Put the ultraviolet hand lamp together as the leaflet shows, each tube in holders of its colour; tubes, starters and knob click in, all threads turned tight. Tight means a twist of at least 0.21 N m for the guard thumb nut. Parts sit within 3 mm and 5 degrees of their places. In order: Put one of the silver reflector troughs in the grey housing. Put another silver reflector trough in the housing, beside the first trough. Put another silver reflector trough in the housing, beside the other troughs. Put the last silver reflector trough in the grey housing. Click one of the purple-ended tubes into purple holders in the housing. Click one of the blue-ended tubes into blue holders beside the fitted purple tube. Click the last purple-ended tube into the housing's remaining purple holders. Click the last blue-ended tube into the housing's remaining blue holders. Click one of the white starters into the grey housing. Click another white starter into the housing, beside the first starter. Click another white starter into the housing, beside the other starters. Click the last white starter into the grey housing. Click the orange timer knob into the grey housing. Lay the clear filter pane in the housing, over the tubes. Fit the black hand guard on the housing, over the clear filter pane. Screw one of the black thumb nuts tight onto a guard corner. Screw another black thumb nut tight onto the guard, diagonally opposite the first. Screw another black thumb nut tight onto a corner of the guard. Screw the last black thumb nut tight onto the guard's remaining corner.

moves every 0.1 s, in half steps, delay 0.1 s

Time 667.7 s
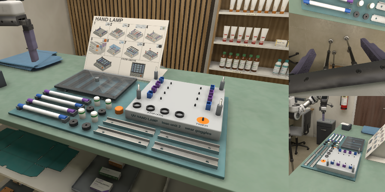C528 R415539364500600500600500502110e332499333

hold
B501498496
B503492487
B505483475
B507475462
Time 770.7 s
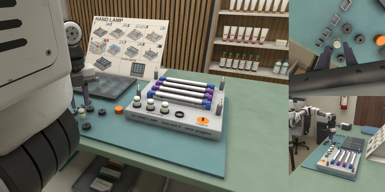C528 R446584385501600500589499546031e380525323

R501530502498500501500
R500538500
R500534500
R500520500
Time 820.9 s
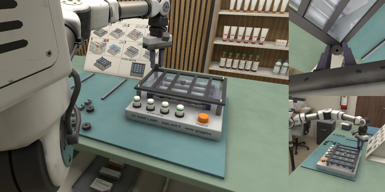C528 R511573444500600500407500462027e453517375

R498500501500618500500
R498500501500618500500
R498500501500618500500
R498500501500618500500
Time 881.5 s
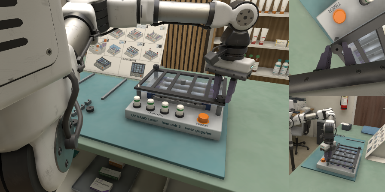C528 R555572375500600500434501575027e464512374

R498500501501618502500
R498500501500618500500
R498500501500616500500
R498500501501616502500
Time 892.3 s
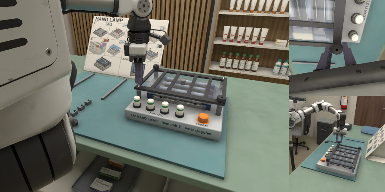C528 R494569400500600499491499400027e414504357

R500500500
hold
R500504500
R500508500
R500510500
R500510500
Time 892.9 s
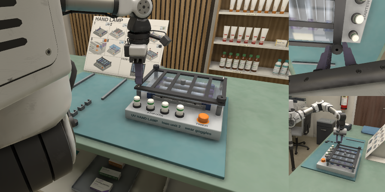C528 R494570400500600500491500400027e414505357

R500512500
R500512500500506500500
R499508498500546500500
R499504498500588500500
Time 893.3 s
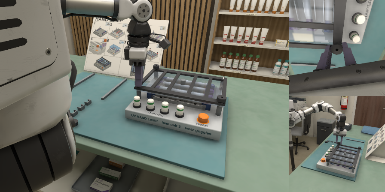C528 R494572400500600500489500401027e414506358

R499504498500612500500
R499504498500616500500
R499504498500618500500
R499504498500618500500e492536507
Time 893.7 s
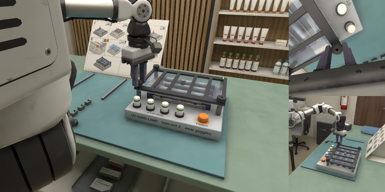C528 R494572400500600500428500431027e413510359

R497504500500618500500
R497504500500618500500
R497504500500618500500
R498504501500618500500
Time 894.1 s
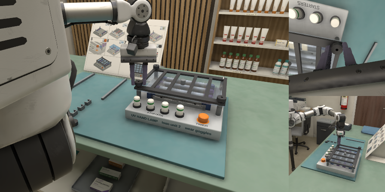C528 R493572400500600500400500507027e412516360

R498504501500618500500
R498504501500618500500
R498504501500618500500
R498504501500618500500e502526506
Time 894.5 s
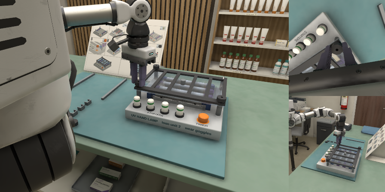C528 R493572400501600500446500584027e412521361

R498504501500618500500
R500504503500618500500
R500504503500618500500
R500504503500618500500
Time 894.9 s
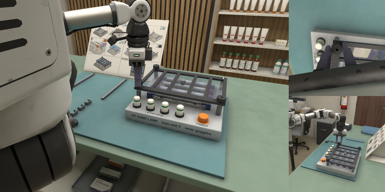C528 R493572401501600500516500599027e412525361

R500504503500618500500
R501504502500618500500
R501504502500618500500e499492498
R501504502500616500500
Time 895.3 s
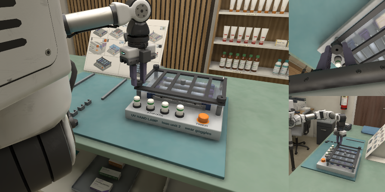C528 R493572401501600499584500555027e412528362

R501504502500616500500
R501504502500618500500
R502504499500618500500
R502502499500610500500
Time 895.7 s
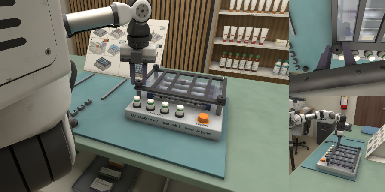C528 R493572401500600499597500476027e413527362

R500502500500572500500
hold
R500502500500506500500
hold
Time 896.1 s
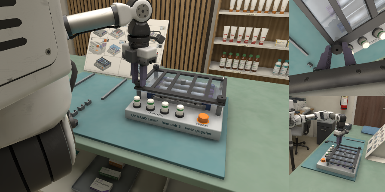C528 R494572401500600499572500430027e413529363

hold
R500502500500500500510
R500502500500500500508
hold
hold
